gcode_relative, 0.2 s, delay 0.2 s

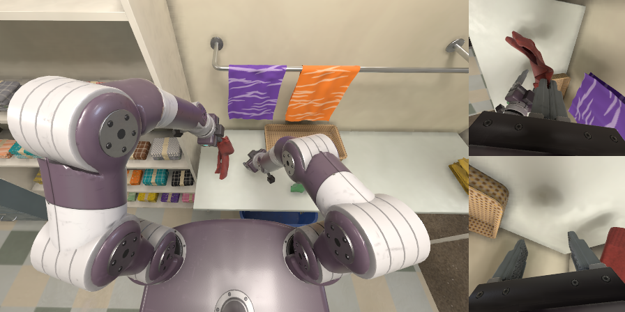R 470 -81 133, 56 16 -81, -62 73 -28, 69. L 434 61 339, 40 -21 -89, 90 -7 43, 4. Base. Head 0 57. Camera 12 0 879, 54 0 -84, 0 -100 0

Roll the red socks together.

T2 G91 G1 X0.3 Y-1.4 Z23.2 A-1.6 B-2.1 C1.5 S4.8
